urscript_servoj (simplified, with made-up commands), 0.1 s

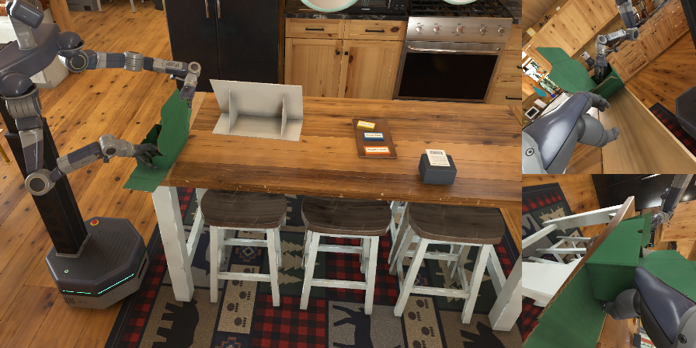R joints 64 26 -83 105 43 -56 -77, 505 -101 17, 66 -7 -75, 8 100 -2, 20, tips 17 40 124, 19 52 119, 4 98 126, -15 97 122, -27 96 106. L joints 46 70 -82 33 126 -99 -111, 520 298 38, -4 -36 -93, 10 93 -36, 49, tips 18 -34 125, 21 -98 126, 4 -98 126, -10 -40 66, -21 -39 60. Torso joints 655. Base. Camera 1146 -1553 1170, -10 78 -62, 99 11 -2
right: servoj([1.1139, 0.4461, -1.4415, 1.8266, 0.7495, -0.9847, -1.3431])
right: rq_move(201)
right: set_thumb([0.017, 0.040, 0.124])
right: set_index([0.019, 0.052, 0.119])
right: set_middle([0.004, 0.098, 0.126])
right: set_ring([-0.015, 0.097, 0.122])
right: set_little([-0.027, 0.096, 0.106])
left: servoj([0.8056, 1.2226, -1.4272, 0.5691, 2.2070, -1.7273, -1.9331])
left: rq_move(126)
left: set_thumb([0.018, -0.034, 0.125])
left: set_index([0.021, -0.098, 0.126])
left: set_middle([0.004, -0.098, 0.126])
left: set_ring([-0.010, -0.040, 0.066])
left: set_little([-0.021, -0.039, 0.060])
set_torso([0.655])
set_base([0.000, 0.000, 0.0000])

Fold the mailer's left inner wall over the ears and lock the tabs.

right: servoj([1.1276, 0.4355, -1.4562, 1.8153, 0.7509, -0.9706, -1.3654])
right: rq_move(241)
right: set_thumb([0.024, 0.057, 0.116])
right: set_index([0.020, 0.038, 0.112])
right: set_ring([-0.016, 0.097, 0.122])
right: set_little([-0.027, 0.099, 0.105])
left: servoj([0.7646, 1.1995, -1.3841, 0.4981, 2.2504, -1.7830, -1.9602])
left: set_thumb([0.018, -0.035, 0.125])
left: set_middle([0.005, -0.099, 0.125])
left: set_little([-0.021, -0.039, 0.059])
set_base([0.000, 0.000, 0.0003])
